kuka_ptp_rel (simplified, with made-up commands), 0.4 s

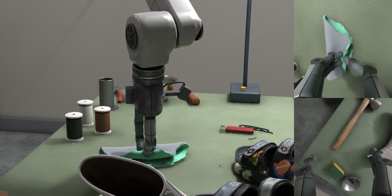R joints 84 3 -84 63 71 -86 -30, 677 34 144, 0 0 -100, 0 100 0, 126, tips 0 -75 146, 12 74 147, -12 74 147. L joints 10 94 -40 96 -94 56 -19, 342 567 37, -15 8 -98, 89 -43 -17, 0, tips 0 8 143, 12 -8 145, -12 -9 145. Torso joints 172. Camera 1051 92 367, -80 54 -26, 56 83 0

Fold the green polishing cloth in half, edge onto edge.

L: PTP_REL {A1 0.53, A2 -1.61, A3 0.92, A4 -0.63, A5 -1.13, A6 1.68, A7 0.12}
L: GRIP(19.2)
L: SET_thumb({thumb_x 0.0, thumb_y 18.4, thumb_z 3.5})
L: SET_index({index_x 0.0, index_y -17.8, index_z 2.8})
L: SET_middle({middle_x 0.0, middle_y -16.6, middle_z 2.9})
